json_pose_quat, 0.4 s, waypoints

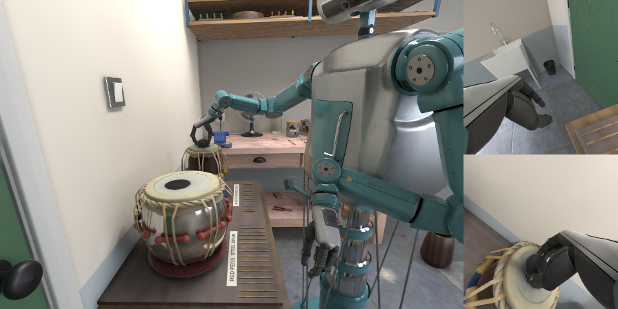R 512 -422 297, 0 0 -100, 98 -21 0, 41, tips 15 18 124, 21 75 125, 4 74 125. L 272 239 139, 34 0 -94, 0 -100 0, 11, tips 15 -29 125, 15 -65 126, 6 -44 74. Base. Camera 482 638 526, -10 -96 -27, -99 11 -3
{"right": {"position": [0.512, -0.422, 0.297], "rotation": [0.002, 0.779, 0.627, -0.001], "gripper": 0.041, "thumb": [0.015, 0.018, 0.124], "index": [0.021, 0.075, 0.125], "middle": [0.004, 0.074, 0.125]}, "left": {"position": [0.272, 0.239, 0.139], "rotation": [0.000, 0.985, 0.000, 0.173], "gripper": 0.011, "thumb": [0.015, -0.029, 0.125], "index": [0.015, -0.065, 0.126], "middle": [0.006, -0.044, 0.074]}, "base": [0.000, 0.000, 0.000]}

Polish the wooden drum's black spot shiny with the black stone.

{"right": {"position": [0.524, -0.450, 0.287], "rotation": [0.000, 0.779, 0.627, -0.002], "gripper": 0.026, "thumb": [0.021, 0.059, 0.109], "index": [0.020, 0.048, 0.117], "middle": [0.005, 0.060, 0.121]}, "left": {"position": [0.271, 0.238, 0.139], "rotation": [0.000, 0.985, 0.000, 0.174], "gripper": 0.010, "middle": [0.006, -0.044, 0.075]}}
